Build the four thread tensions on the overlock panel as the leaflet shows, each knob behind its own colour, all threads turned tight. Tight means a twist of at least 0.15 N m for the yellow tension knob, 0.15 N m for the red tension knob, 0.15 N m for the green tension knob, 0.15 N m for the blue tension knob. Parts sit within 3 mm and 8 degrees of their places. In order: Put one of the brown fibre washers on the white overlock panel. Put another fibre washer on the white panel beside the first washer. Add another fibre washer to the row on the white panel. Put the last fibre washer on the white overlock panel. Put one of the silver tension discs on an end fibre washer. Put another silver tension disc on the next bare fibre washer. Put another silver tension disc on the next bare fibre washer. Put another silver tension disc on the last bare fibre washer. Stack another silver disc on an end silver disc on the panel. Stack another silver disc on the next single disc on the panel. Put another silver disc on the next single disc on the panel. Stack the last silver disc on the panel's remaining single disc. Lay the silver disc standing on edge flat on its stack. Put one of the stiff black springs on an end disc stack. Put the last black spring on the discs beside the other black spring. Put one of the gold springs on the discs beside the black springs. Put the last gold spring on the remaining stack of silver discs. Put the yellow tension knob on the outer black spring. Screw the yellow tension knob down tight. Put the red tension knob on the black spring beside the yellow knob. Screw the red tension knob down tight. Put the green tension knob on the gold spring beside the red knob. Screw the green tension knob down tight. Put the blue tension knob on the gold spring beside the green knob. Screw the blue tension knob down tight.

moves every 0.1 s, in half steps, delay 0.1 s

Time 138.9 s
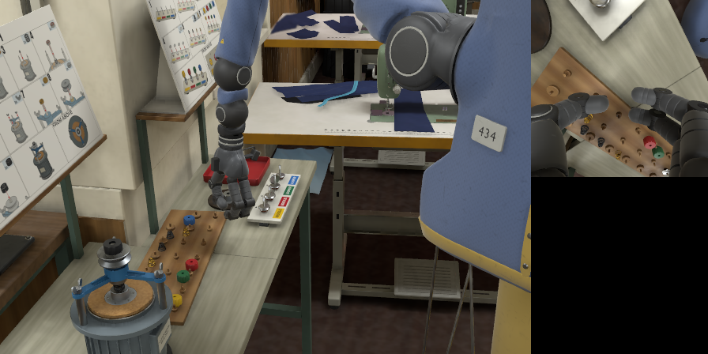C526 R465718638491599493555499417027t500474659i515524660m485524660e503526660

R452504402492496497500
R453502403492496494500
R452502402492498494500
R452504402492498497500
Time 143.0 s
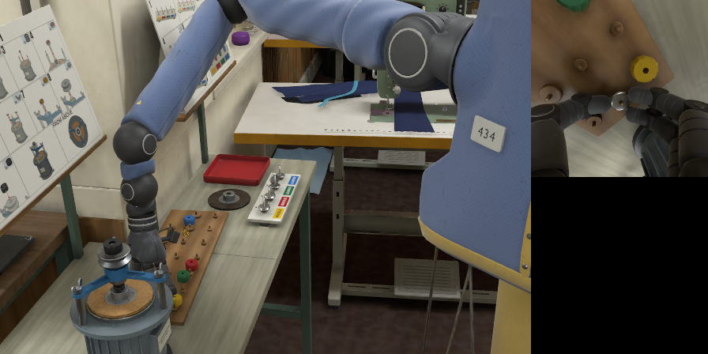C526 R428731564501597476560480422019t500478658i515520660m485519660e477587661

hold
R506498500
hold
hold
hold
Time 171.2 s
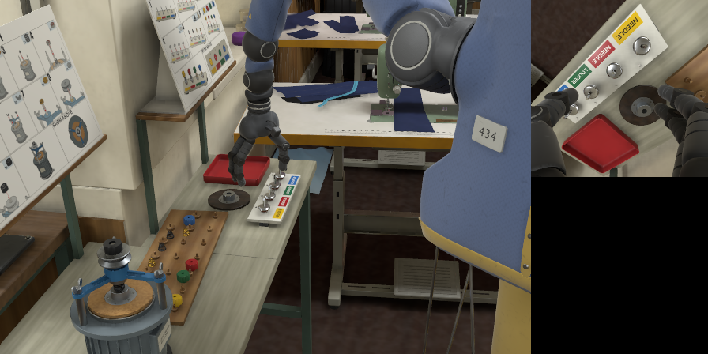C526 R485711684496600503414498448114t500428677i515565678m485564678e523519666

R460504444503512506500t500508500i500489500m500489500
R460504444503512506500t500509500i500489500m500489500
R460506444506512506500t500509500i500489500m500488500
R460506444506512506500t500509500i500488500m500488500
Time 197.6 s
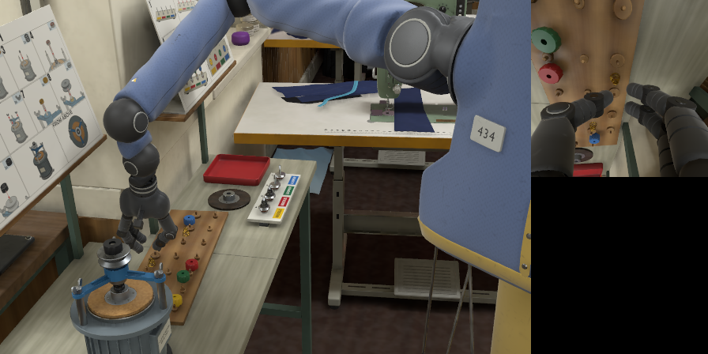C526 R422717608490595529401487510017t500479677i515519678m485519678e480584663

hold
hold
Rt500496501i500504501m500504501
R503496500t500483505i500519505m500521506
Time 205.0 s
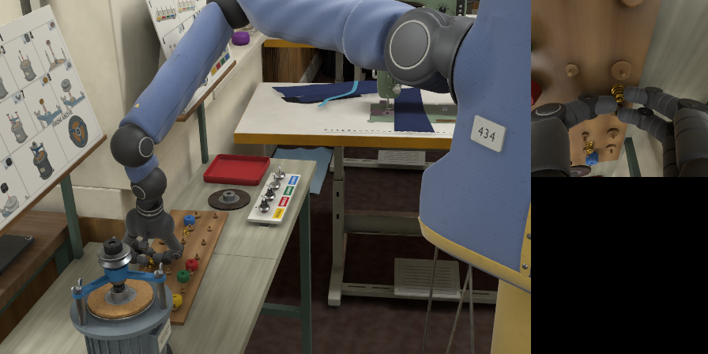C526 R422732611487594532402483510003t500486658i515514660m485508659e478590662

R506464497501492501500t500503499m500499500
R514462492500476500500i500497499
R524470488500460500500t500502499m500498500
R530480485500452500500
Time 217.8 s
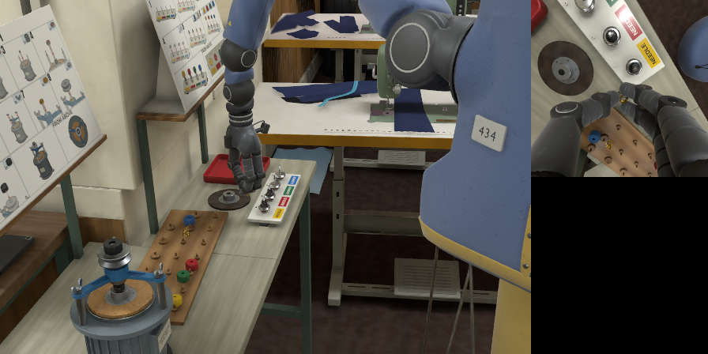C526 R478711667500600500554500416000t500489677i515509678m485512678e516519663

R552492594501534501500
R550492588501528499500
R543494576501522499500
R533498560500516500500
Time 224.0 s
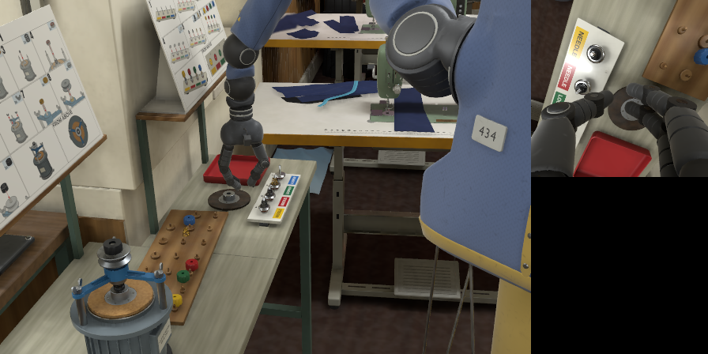C526 R474714677498600495401497490017t500480677i515519678m485519678e537533679

R436510431470552518500e538562536
R432512427463538525500e518550524
R430512425459524532500e494538514
R433510428460514533500e500554520
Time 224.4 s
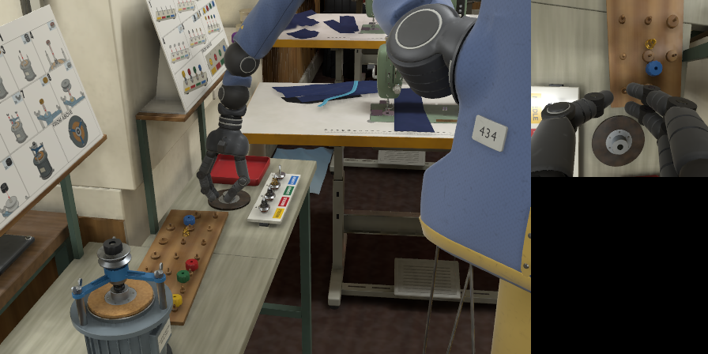C526 R458717662479595475405486526017t500480677i515519678m485519678e543543685

R439510434467510529500e508572526
R447510443480504517500e493564518
R457510453493500507500e470544507
R469514466
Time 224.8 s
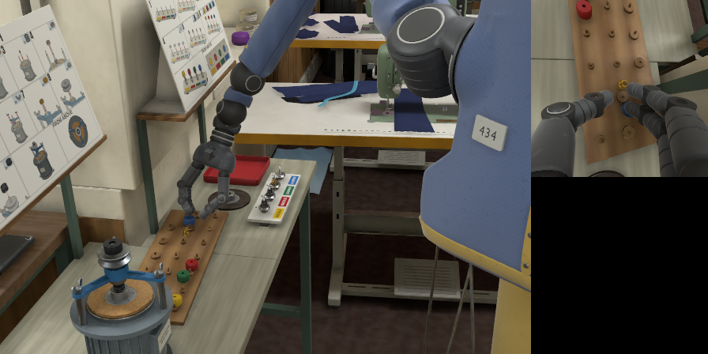C526 R445719648463583459409478536017t500480677i515519678m485519678e543554689

R482514479
R493508490
hold
hold
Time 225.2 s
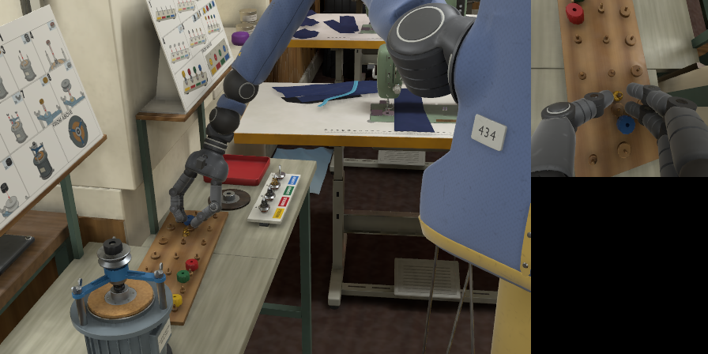C526 R441722644463583459410477536017t500480677i515519678m485519678e539558689

hold
R496504493500494500500
R489512489500490500500
R489514489500492500500
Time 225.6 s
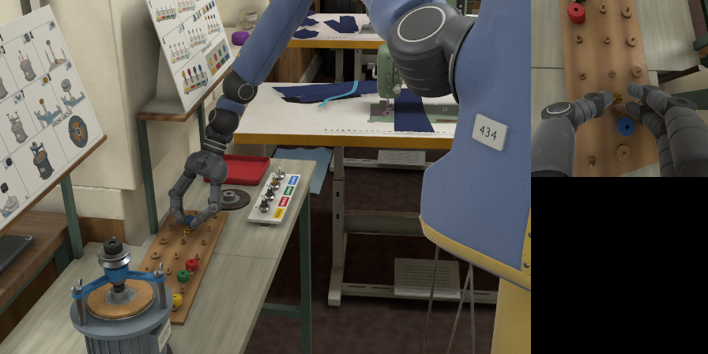C526 R440723643464583457408477532017t500480677i515519678m485519678e536559688

R493512493
R496508493
R497506491
R499504493
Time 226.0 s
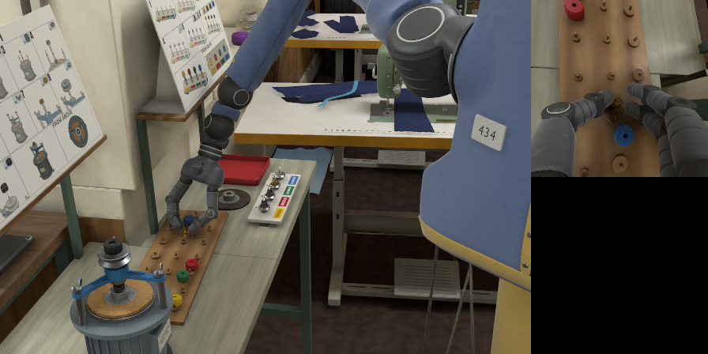C526 R439726642465583457408477531017t500480677i515519678m485519678e533562688

R500504497
hold
Rt500505500i500496500m500495500
hold
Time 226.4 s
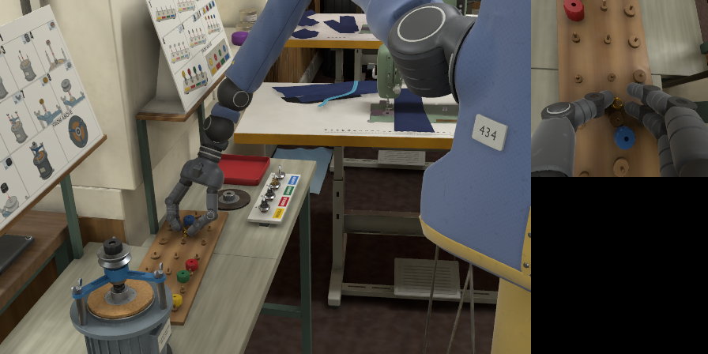C526 R439726641465583457408477531016t500480677i515519678m485519678e533562688

Rt500505500i500496500m500495500
Rt500505500i500495500m500495500
Rt500505500m500495500
Rt500500499i500495500m500500499
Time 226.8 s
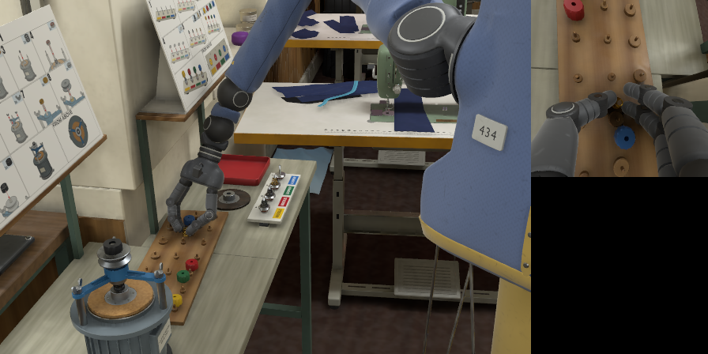C526 R439727642465583457408477531006t500485677i515514678m485514678e532562688

Rt500499499i500495500m500500499
Ri500495500
Rt500502500i500500499m500499500
Rt500506498i500499498m500496499
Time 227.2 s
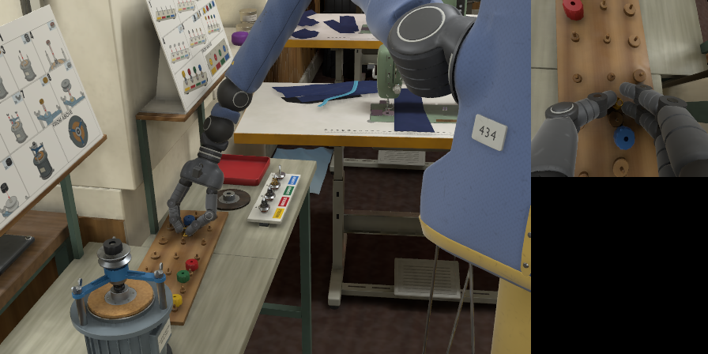C526 R439727642465583457408477531004t500485676i515508678m485514678e532562688

Rt500509497i500497498m500494498
Rm500493498
Ri500497499m500492497
hold
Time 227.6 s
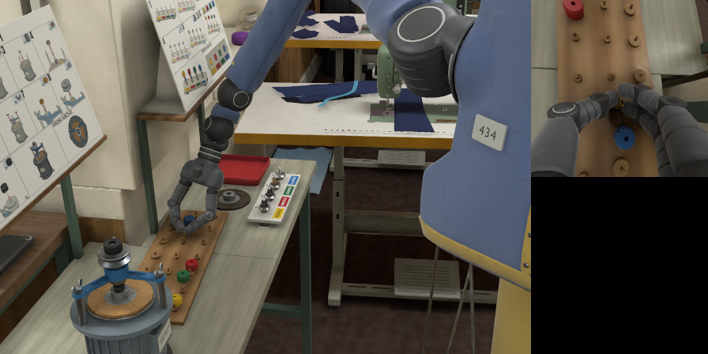C526 R439727642465583457408477531000t500487676i515506676m485514678e532562688

hold
R501494499
R504490501
R507484504t500505498
R510478507t500502499i500502501m500495498
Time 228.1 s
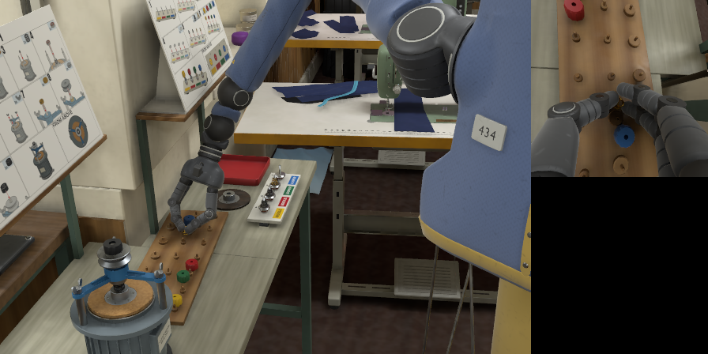C526 R439726642465583457408477531000t500487676i515505676m485514678e533561688

R518466513t500501500i500503502m500495499
R529458516500496500500
R558466505500492500500
R588478490499490501500t500504499
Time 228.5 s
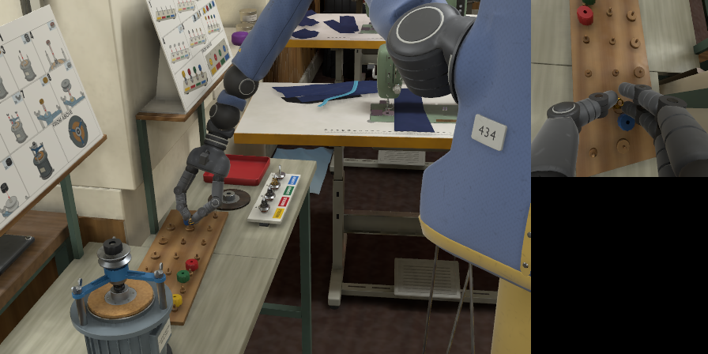C526 R445719645465583456407477529003t500486677i515508677m485514678e539556688

R599490490499488501500
R599494501500486500500t500505498i500499499m500494498
R580492536499486499500t500505498i500498499
R561490572499484499500t500506498m500492497
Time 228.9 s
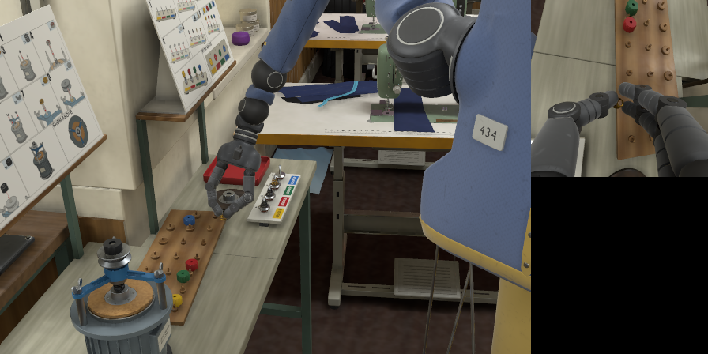C526 R466717645469583454405476520002t500487677i515507677m485514679e548548688

R550488591499482499500t500506497i500498499
R544486597499482499500t500507497i500498499m500491496
R544486597501484499500t500507497i500498499
R544486594501484499500m500490496
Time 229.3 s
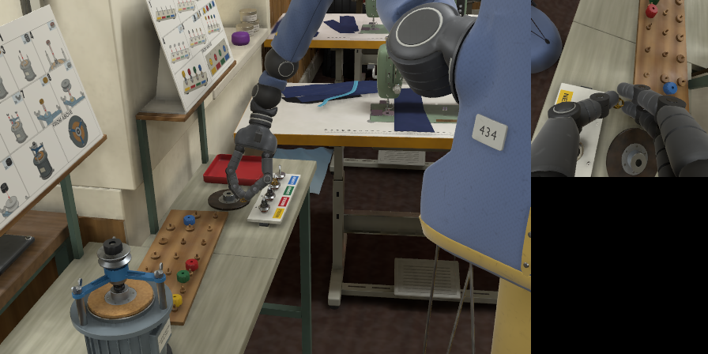C526 R477714665475583449403476508000t500488676i515505676m485514678e552542686

R544484594500482500500t500505498m500491497
R544486594500482500500t500506498
R543486595501484499500m500490497
R543486595501486499500t500507497i500499500m500490496
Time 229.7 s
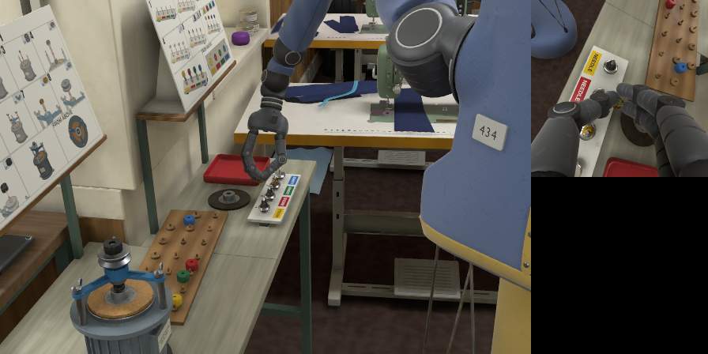C526 R489711690483583447403476494000t500488676i515505676m485514679e551541685

R541486588500488500500
R539488580500490500500
R533492566501492499500t500505498
R526496553t500506498
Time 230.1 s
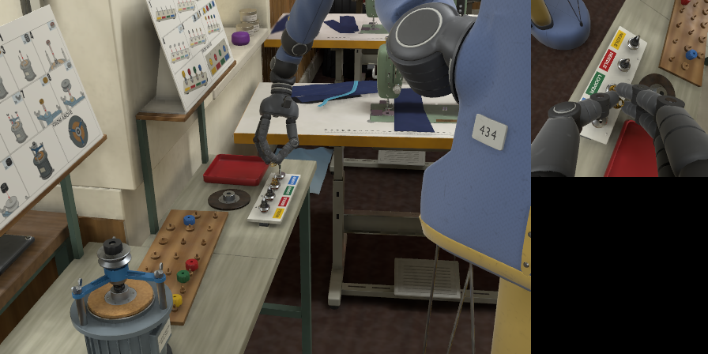C526 R497709706487583445404476487000t500488676i515504676m485514678e551543686

R517506534500498500500
R508512517500498500500t500504499i500502501m500492497
R503508506
Rt500502499i500503501m500494498
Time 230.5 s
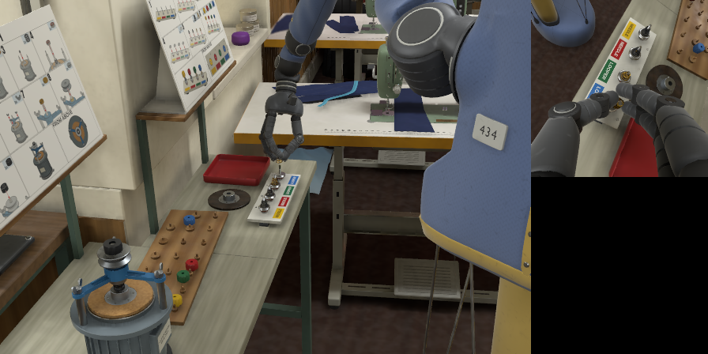C526 R500711713488583445404476485000t500487677i515505676m485514678e551547688

Rt500503499
hold
R500498497
R500502497
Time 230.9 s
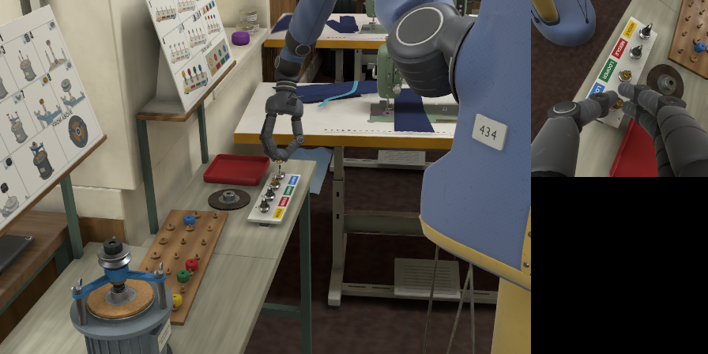C526 R500711714488583445404476485002t500486677i515507677m485514678e551547688

R500504497
R499504496
R499506496
R500506497
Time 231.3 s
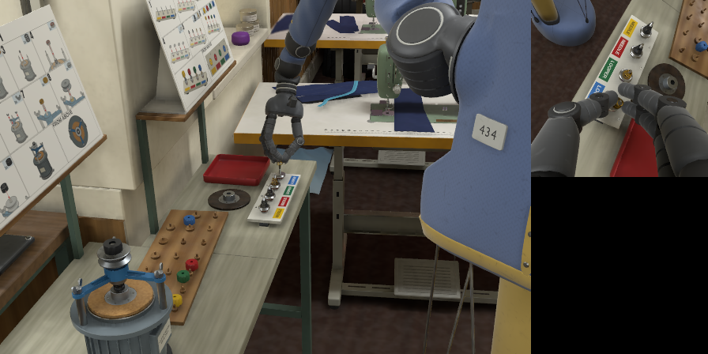C526 R500713713488583445404476485002t500486677i515507677m485514678e551548688

R501506499
R500506497
R500508497
R500512497
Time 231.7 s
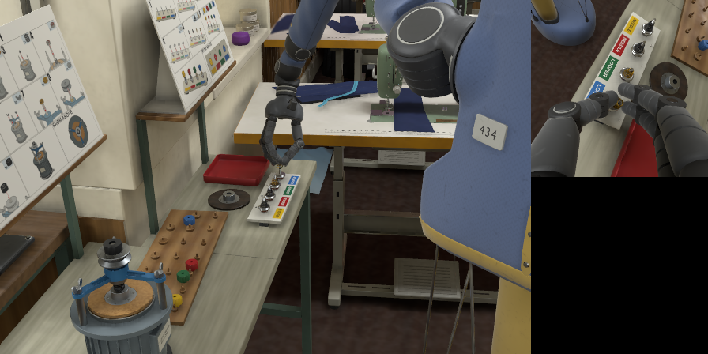C526 R500715713488583445404476485002t500486677i515507677m485514678e550551689

R500514497
R500516497
R500514497
R500510497
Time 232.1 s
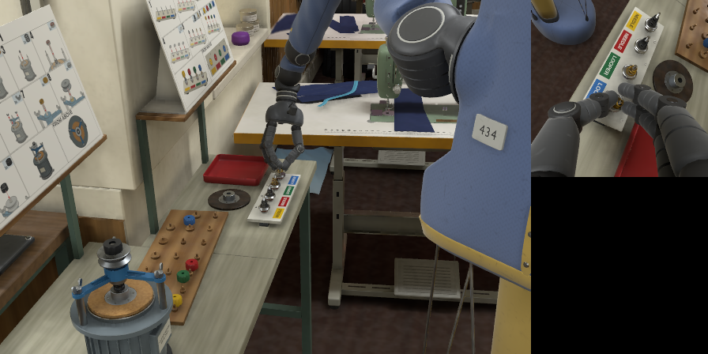C526 R500719713488583445404476485002t500486677i515507677m485514678e550553690

Rt500503499m500496498
R500498497t500501500m500498500
Rt500499500i500501500m500501500
R500498497t500498500i500503500m500502500
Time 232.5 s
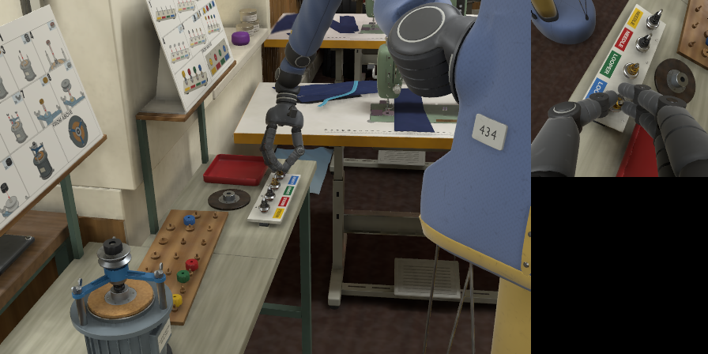C526 R500720713488583445404476485003t500486677i515507677m485515679e550554690

Rt500496500i500504500m500503500
Rt500495500i500505500m500504500
Rt500494500i500509501m500506500
Rt500496499i500508501m500503499
